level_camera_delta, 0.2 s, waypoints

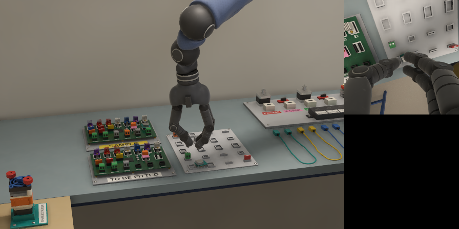R 56 695 1464, 10 99 3, 99 -9 -11, 5, tips 0 -15 177, 15 13 178, -15 13 178. Base. Camera 774, 0 39 92, 100 1 0

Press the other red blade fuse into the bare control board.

R552500504500454500500t500500500i500500500m500500500 B500500500
